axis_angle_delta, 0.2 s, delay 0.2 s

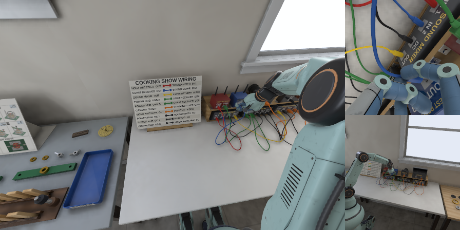R 504 -283 126, 36 0 -93, 93 2 36, 14, tips 0 28 99, 8 1 131, -9 2 131. Base. Head -8 45. Camera 61 199 596, 70 -10 -71, -14 -99 0

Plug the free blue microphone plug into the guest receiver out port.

position: 0.6 0.0 -0.1; rotation: -0.44 -0.87 0.24 0.1; gripper: 0.0; thumb: 0.0 0.0 0.0; index: -0.9 -0.1 -0.5; middle: 1.0 0.0 -0.5
base: 0.0 0.0 0.0
head: 0.0 0.1
